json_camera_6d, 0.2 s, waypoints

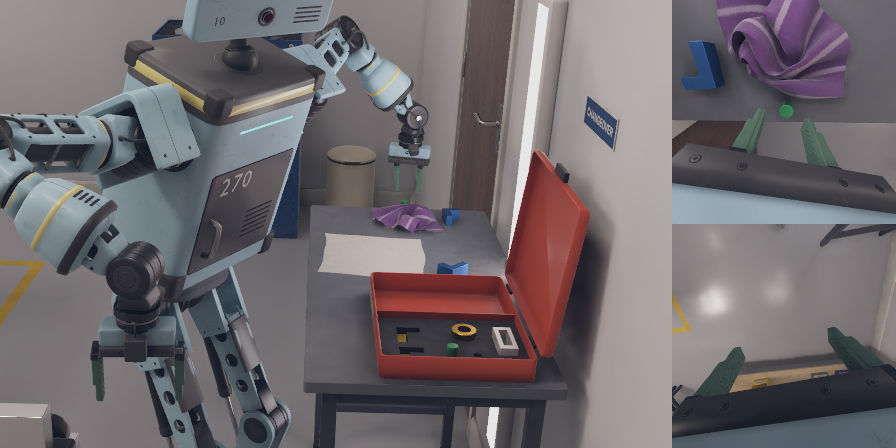R -307 262 1415, -5 93 36, 99 1 11, 110. L 199 -102 2521, -4 94 35, -98 -11 17, 48. Base. Camera 887, 4 -93 -36
{"right": {"position": [-0.307, 0.262, 1.415], "rotation": [-0.096, -0.365, 0.926, 0.994, 0.011, 0.108], "gripper": 0.110}, "left": {"position": [0.199, -0.102, 2.521], "rotation": [-0.199, 0.338, -0.920, -0.979, -0.107, 0.172], "gripper": 0.048}, "base": [0.000, 0.000, 0.000]}

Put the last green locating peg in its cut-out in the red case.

{"right": {"position": [-0.308, 0.262, 1.415], "rotation": [-0.096, -0.365, 0.926, 0.994, 0.011, 0.108], "gripper": 0.110}, "left": {"position": [0.199, -0.103, 2.520], "rotation": [-0.201, 0.341, -0.918, -0.979, -0.109, 0.174], "gripper": 0.048}, "base": [0.000, 0.000, 0.000]}
